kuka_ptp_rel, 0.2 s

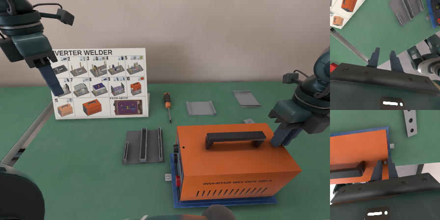R joints 98 46 -91 108 -82 93 35, 433 -183 978, -1 0 -100, 45 -89 0, 16. L joints 151 78 -123 116 -67 110 9, 328 370 1097, -1 0 -100, -50 -87 0, 30. Torso joints 360. Base. Head 17 41. Camera 110 25 1296, 72 23 -66, 30 -95 0

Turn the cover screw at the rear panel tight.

R: PTP_REL {A1 -1.08, A2 -0.19, A3 1.36, A4 0.10, A5 -0.77, A6 0.95, A7 -23.94}
